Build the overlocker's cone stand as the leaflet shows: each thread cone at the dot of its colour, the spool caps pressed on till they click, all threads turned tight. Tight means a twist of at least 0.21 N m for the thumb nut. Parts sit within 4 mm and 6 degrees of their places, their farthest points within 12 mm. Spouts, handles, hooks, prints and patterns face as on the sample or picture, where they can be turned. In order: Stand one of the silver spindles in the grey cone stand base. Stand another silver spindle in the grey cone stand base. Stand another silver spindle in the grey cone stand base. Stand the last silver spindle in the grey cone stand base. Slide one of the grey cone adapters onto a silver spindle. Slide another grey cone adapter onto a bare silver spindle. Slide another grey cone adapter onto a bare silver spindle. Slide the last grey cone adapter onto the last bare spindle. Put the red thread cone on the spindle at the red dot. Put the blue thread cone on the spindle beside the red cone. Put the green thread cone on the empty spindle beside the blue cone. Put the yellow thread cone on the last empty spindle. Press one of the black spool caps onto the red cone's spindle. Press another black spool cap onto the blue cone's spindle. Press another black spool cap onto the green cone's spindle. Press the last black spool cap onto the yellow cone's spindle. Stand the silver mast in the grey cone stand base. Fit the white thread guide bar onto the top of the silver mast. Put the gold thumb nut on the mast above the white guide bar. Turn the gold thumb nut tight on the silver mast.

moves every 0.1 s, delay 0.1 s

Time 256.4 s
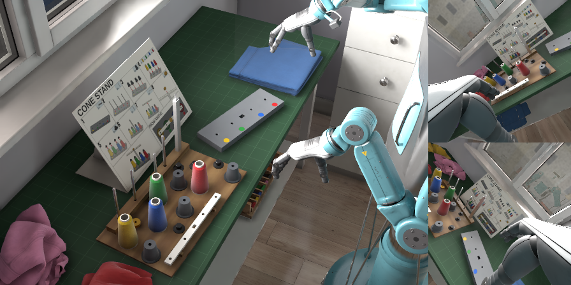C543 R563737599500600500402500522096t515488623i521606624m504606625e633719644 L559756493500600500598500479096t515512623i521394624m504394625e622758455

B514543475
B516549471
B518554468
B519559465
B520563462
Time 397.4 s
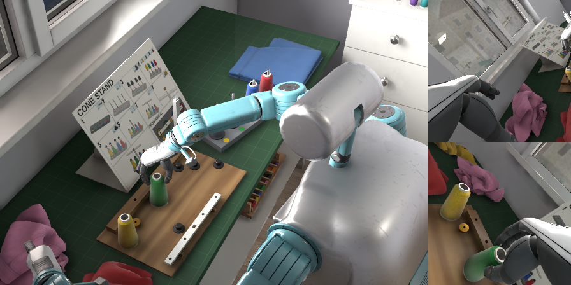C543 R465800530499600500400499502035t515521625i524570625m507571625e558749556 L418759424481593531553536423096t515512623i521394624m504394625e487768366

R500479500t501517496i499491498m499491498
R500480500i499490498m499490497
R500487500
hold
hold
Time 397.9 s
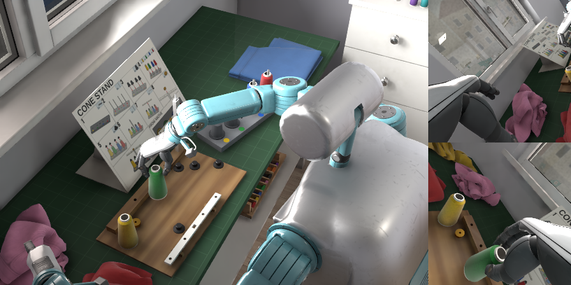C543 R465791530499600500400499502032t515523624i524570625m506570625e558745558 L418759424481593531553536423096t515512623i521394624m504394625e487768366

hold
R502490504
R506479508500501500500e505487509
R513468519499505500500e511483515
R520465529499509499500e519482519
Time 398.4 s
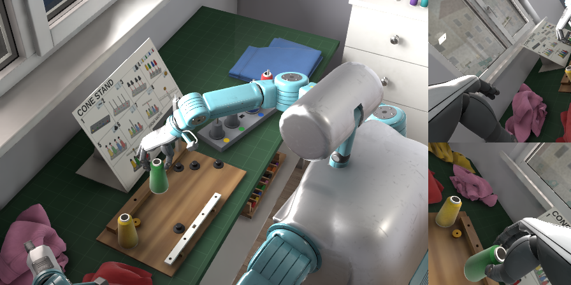C543 R467785533499600500400499503032t515523624i524570625m506570625e558743559 L418759424481593531553536423096t515512623i521394624m504394625e487768366

R525466537500511500500e524484521
R527470540500511500500e528484521
R529474542500511500500
R529475544500511499500
R530478545500512499500
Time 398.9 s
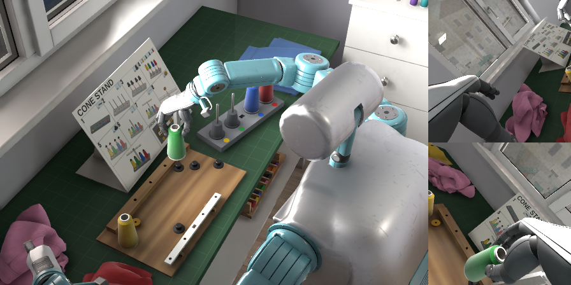C543 R480770553499600500403499523032t515523624i524570625m506570625e571735570 L418759424481593531553537423096t515512623i521394624m504394625e487768366

R530481545500512499500
R531483545500511500500
R531484546500511500500e533491511
R532485547500511500500e531490509
R532487547500512499500
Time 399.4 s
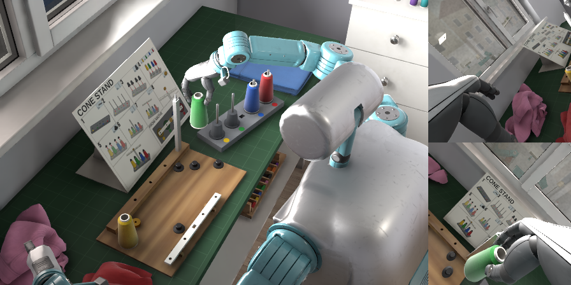C543 R496760576499600500409499542032t515523624i524570625m506570625e587731576 L418759424481593531553536423096t515512623i521394624m504394625e487768366

R532489547500512499500
R532492547500511500500
R532495547500511500500
R531499546500511500500
R527505541501509500500
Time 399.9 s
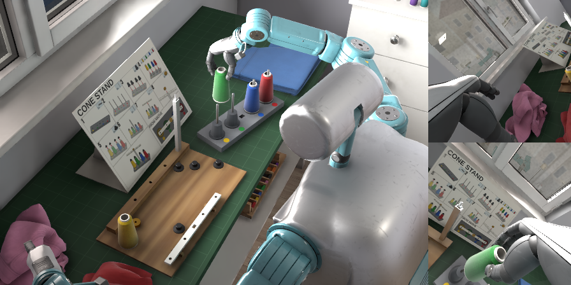C543 R513756600499600499420500560032t515523624i524570625m506570625e602728579 L418759424481593531553537423096t515512623i521394624m504394625e487768366

R522510534501506500500e517501500
R515513522e511501500
R508512512
R503509504
R500503501500501500500
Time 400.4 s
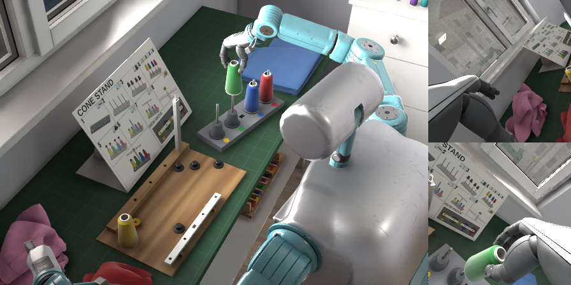C543 R522761613499600500424500565032t515523624i524570625m506570625e609729579 L418758424481593531553536423096t515512623i521394624m504394625e487768366

hold
hold
R500500500
R500505500
R500514499
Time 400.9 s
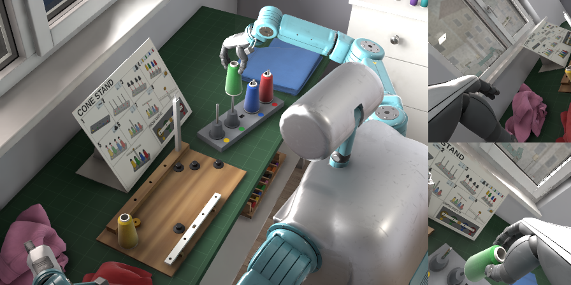C543 R521762613499600500425500566032t515523624i524570625m506570625e609730579 L418759424481593531553536423096t515512623i521394624m504394625e487768366

R500526499
R500536500
R500543500499500500500
R500546500
R500544500t500517496m501492498
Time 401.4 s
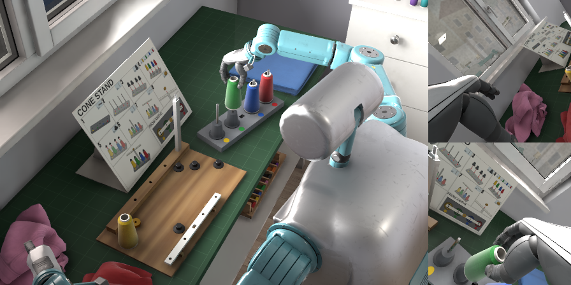C543 R521778613499600499425500566032t515523624i524570625m506570625e610735579 L418759424481593531553536423096t515512623i521394624m504394625e487768366

R500539500e500509499
R500530500t500509498i499495499m500496499e500507499
R500520500t501500500i499500500m499499500
R500512499t501499500i500501500m499500500
R500505500t501499500i500502500m500502500
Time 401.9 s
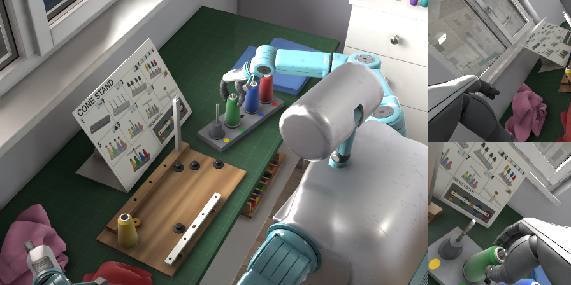C543 R521795613499600499425500566035t515521624i524570626m506571626e610740578 L418759424481593531553536423096t515512623i521394624m504394625e487768366

Rt500499500i500503500m500503500
Rt500498500i500503500m500503500
Rt500493500i500508500m500507500
R500499500t500494500
R500490500t500496500
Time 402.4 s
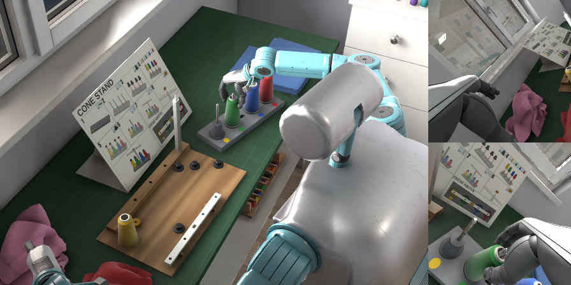C543 R521795613499600499425500566046t515516624i524577626m506577626e610741578 L418759424481593531553536423096t515512623i521394624m504394625e487768366

R500479500t500499500i500501500
R500467499
R499460497
R496465486500498500500
R492475474500496500500
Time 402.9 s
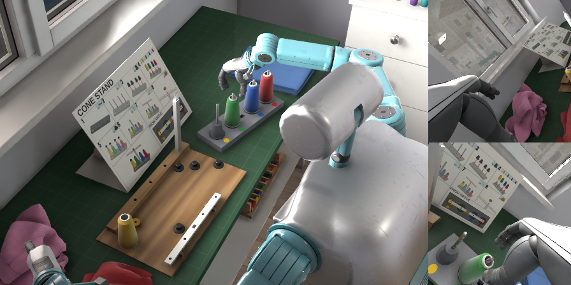C543 R521781612499600499425500566050t515514624i524579626m506579626e611737578 L418759424481593531553536423096t515512623i521394624m504394625e487768366

R486487461500494500500
R481493452500491500500e491497501
R478499447500489500500
R478502447500489500500
R477505447500489500500
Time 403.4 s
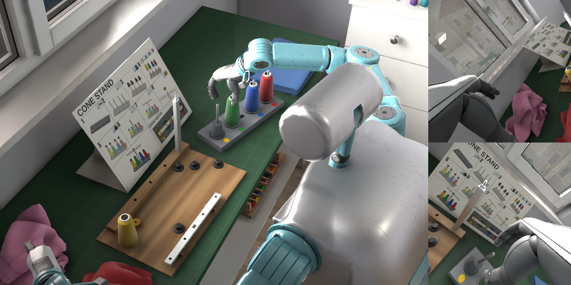C543 R513776590499600500416499554050t515514624i524579626m506579626e608735579 L418759424481593531553536423096t515512623i521394624m504394625e487768366

R476506448500489500500
R474506449500489500500
R473506450500489500500e469503495
R472507450499489500500
R472506451500489500500
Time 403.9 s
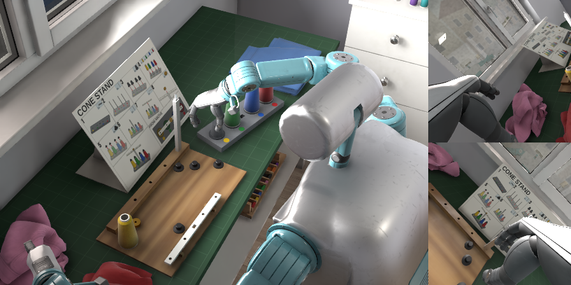C543 R500779563499600500407499537050t515514624i524579626m506579626e594739577 L418758424481593531553536423096t515512623i521394624m504394625e487768366

R471507451500489500500
R470507451500489500500
R469507452500489500500
R469507453500489500500e462502480
R468506454500489500500e462501477
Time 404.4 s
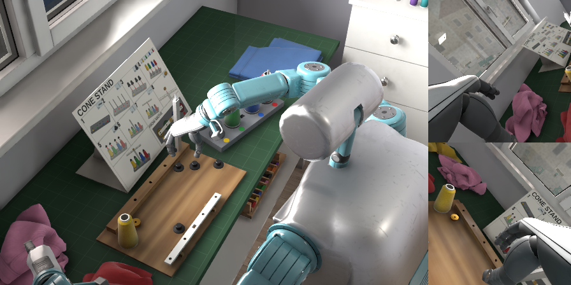C543 R484783538500600500402500518050t515514624i524579626m506579626e574742570 L418759424481593531553536423096t515512623i521394624m504394625e487768366

R467505454500489501500e462501474
R465506454500489501500e463502471
R464506455500489501500
R464506456500489500500
R464505457500489500500
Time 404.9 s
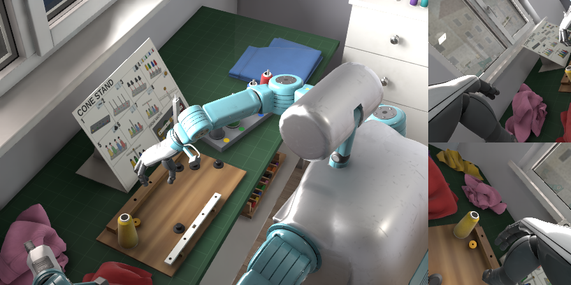C543 R466786514500600500400500498050t515514624i524579626m506579626e554742556 L418759424481593531553536423096t515512623i521394624m504394625e487768366

R463504458500490501500
R464503459500492501500e471488455
R471502467e477486461
R480500478500499501500e485491470
R490501489
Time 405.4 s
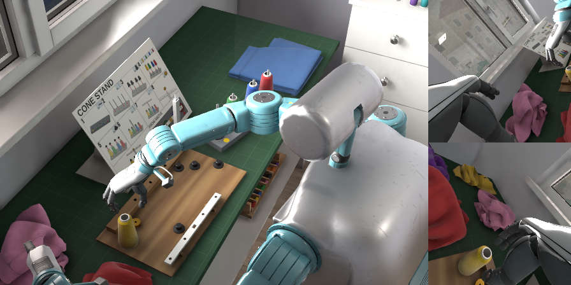C543 R449788495500600500401500485050t515514624i524579626m506580626e539739534 L418759424481593531553536423096t515512623i521394624m504394625e487768366

hold
hold
R500500500
hold
R500503500
R499510501
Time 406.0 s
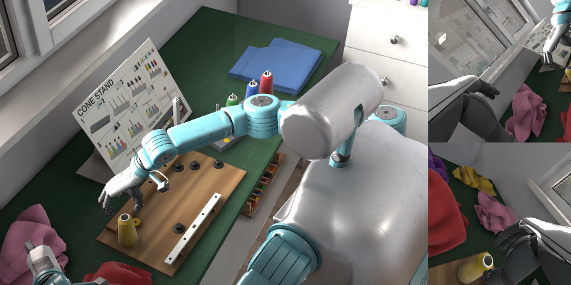C543 R448788493500600500401500485050t515514624i524579626m506580626e537739529 L418759424481593531553536423096t515512623i521394624m504394625e487768366

R498518501
R499523501
R500524500t500506500i500495500m500494500
R500519500
R500513500i500495500m500494500
